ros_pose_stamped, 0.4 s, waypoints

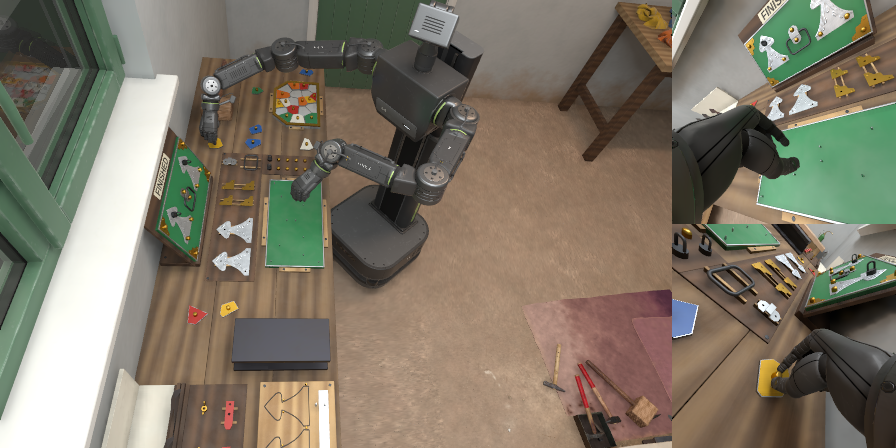R 597 -450 20, 0 0 -100, 68 73 0, 2, tips 12 30 105, 13 51 105, 5 37 63, -9 34 55, -18 32 50. L 577 23 141, 0 0 -100, -98 18 0, 10, tips 13 -24 105, 13 -56 105, 5 -36 62, -8 -34 56, -18 -33 50. Base. Camera 1183 661 1251, -46 -36 -81, -73 67 11
right_pose: {position: {x: 0.5971, y: -0.4495, z: 0.0202}, orientation: {x: 0.367, y: 0.930, z: -0.001, w: 0.001}}
right_gripper: {position: 0.0017}
right_thumb: {thumb_x: 0.0123, thumb_y: 0.0295, thumb_z: 0.1047}
right_index: {index_x: 0.0130, index_y: 0.0506, index_z: 0.1054}
right_middle: {middle_x: 0.0054, middle_y: 0.0370, middle_z: 0.0628}
right_ring: {ring_x: -0.0086, ring_y: 0.0340, ring_z: 0.0553}
right_little: {little_x: -0.0181, little_y: 0.0325, little_z: 0.0501}
left_pose: {position: {x: 0.5769, y: 0.0232, z: 0.1410}, orientation: {x: 0.641, y: -0.767, z: -0.002, w: 0.000}}
left_gripper: {position: 0.0099}
left_thumb: {thumb_x: 0.0130, thumb_y: -0.0235, thumb_z: 0.1046}
left_index: {index_x: 0.0127, index_y: -0.0556, index_z: 0.1054}
left_middle: {middle_x: 0.0052, middle_y: -0.0364, middle_z: 0.0623}
left_ring: {ring_x: -0.0081, ring_y: -0.0335, ring_z: 0.0557}
left_little: {little_x: -0.0183, little_y: -0.0327, little_z: 0.0503}
base: {forward: 0.0000, left: 0.0000, turn_left: 0.000}

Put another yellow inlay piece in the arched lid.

right_pose: {position: {x: 0.5894, y: -0.4507, z: 0.0432}, orientation: {x: 0.367, y: 0.930, z: -0.001, w: 0.001}}
right_gripper: {position: 0.0000}
right_thumb: {thumb_x: 0.0133, thumb_y: 0.0359, thumb_z: 0.1023}
right_index: {index_x: 0.0140, index_y: 0.0434, index_z: 0.1027}
right_middle: {middle_x: 0.0055, middle_y: 0.0371, middle_z: 0.0578}
right_ring: {ring_x: -0.0086, ring_y: 0.0340, ring_z: 0.0523}
right_little: {little_x: -0.0172, little_y: 0.0327, little_z: 0.0477}
left_pose: {position: {x: 0.5767, y: 0.0229, z: 0.1412}, orientation: {x: 0.644, y: -0.765, z: -0.002, w: -0.001}}
left_gripper: {position: 0.0100}
left_thumb: {thumb_x: 0.0129, thumb_y: -0.0227, thumb_z: 0.1048}
left_index: {index_x: 0.0126, index_y: -0.0564, index_z: 0.1052}
left_middle: {middle_x: 0.0051, middle_y: -0.0365, middle_z: 0.0625}
left_ring: {ring_x: -0.0081, ring_y: -0.0334, ring_z: 0.0557}
left_little: {little_x: -0.0182, little_y: -0.0327, little_z: 0.0504}
base: {forward: -0.0003, left: -0.0003, turn_left: 0.000}
